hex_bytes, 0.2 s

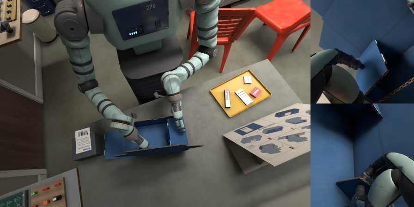R -142 759 72, -13 97 -20, 82 -1 -58, 0, tips 13 29 89, 17 41 90, 5 39 50. L 30 716 177, 10 93 -36, -24 37 90, 81, tips 13 11 103, 17 -78 107, 3 -90 105. Base. Camera 803, -10 93 37, 99 11 0

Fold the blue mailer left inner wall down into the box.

7E78027AC800800800FFF80080080080080080080080080081A80180180382385F02D8007E77FD80A7F37EE800800800800800800
